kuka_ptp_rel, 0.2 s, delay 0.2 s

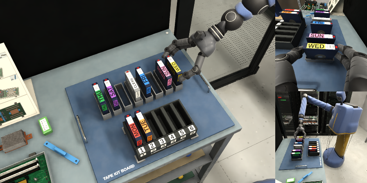R joints 114 21 -133 109 4 1 -168, 770 192 97, 19 81 -56, 97 -23 0, 97, tips 0 -62 177, 15 58 178, -15 58 178. Torso joints 601. Base. Camera 322 666 900, 46 -30 -84, -60 -80 -4

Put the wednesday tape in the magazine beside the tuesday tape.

PTP_REL {A1 1.10, A2 0.28, A3 0.56, A4 0.27, A5 -0.69, A6 0.58, A7 0.87}
GRIP(80.5)
SET_thumb({thumb_x 0.0, thumb_y 4.7, thumb_z -1.7})
SET_index({index_x 0.0, index_y -6.6, index_z -2.0})
SET_middle({middle_x 0.0, middle_y -6.1, middle_z -2.0})
